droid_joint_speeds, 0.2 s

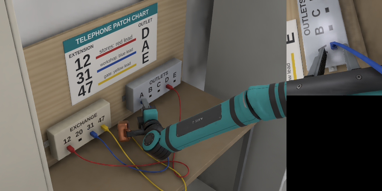R joints -35 10 120 -112 66 46, 760 254 86, 92 -39 -1, -1 1 -100, 36. Camera -180 904 955, 67 -46 -58, -57 -82 0

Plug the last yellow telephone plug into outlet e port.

[-0.04, -0.19, 0.03, 0.31, -0.35, 0.10, 0.67]
